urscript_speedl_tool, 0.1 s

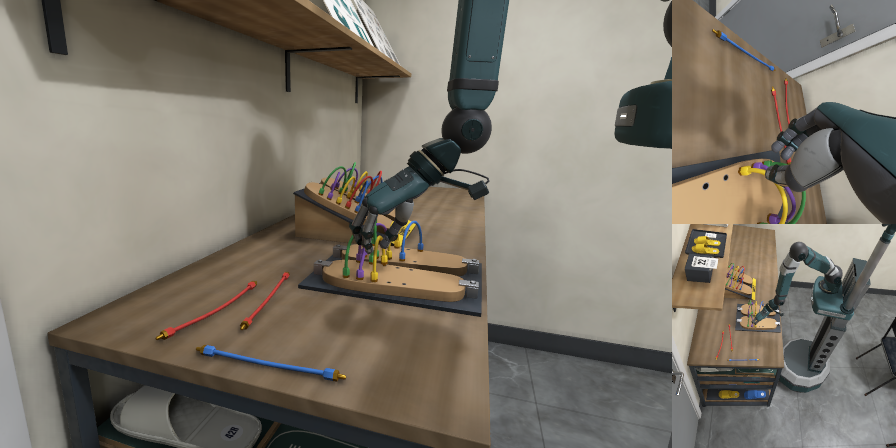R 73 202 668, -17 93 33, -93 -3 -37, 18, tips 15 31 125, 24 63 126, 7 64 125. Base. Camera 307, 0 25 97, 100 -1 0

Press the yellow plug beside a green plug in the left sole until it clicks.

speedl(in_tool([-0.027, 0.019, -0.078, 0.05, 0.35, 0.50]), a=5)
rq_move(209)
set_thumb([0.000, 0.000, 0.000])
set_index([-0.003, -0.012, -0.001])
set_middle([0.000, 0.000, 0.000])
set_base([0.000, 0.000, 0.00])
